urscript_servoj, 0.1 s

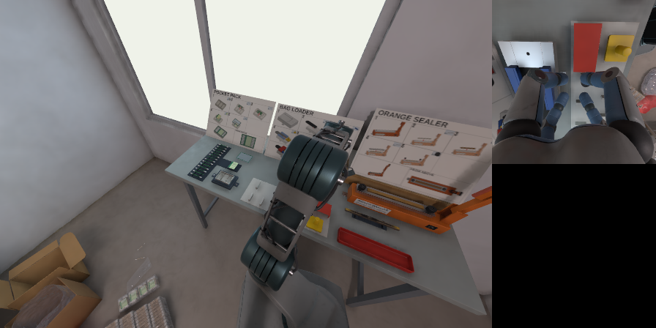R joints -55 83 13 102 -1 64 -146, 481 -39 952, 0 0 -100, -47 88 0, 36, tips 0 -27 157, 29 0 157, 0 28 157, -27 0 158. Torso joints 547. Base. Camera 20 175 1521, 69 11 -71, 15 -99 0
servoj([-0.9559, 1.4538, 0.2327, 1.7888, -0.0105, 1.1178, -2.5476])
rq_move(198)
set_thumb([0.000, -0.027, 0.157])
set_index([0.029, 0.000, 0.157])
set_middle([0.000, 0.028, 0.157])
set_ring([-0.027, 0.000, 0.158])
set_torso([0.547])
set_base([0.000, 0.000, 0.0000])

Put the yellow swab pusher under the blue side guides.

servoj([-0.9881, 1.5985, 0.1023, 1.9684, 0.0025, 1.0752, -2.6630])
rq_move(204)
set_thumb([0.000, -0.026, 0.157])
set_index([0.027, 0.000, 0.157])
set_middle([0.000, 0.027, 0.157])
set_ring([-0.026, 0.000, 0.158])
set_base([0.000, 0.000, 0.0004])
